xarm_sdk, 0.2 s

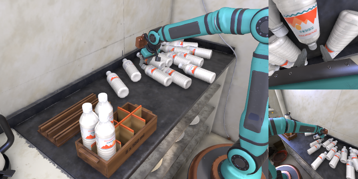R 696 -292 62, 40 -22 -89, 48 88 0, 47. Camera 265 850 676, 33 -76 -55, -91 -41 1
arm.set_servo_cartesian([696.2, -292.0, 62.2, 179.9, 26.8, 151.1])
arm.set_gripper_position(364)

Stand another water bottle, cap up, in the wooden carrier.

arm.set_servo_cartesian([701.2, -294.4, 30.5, 179.8, 26.9, 151.0])
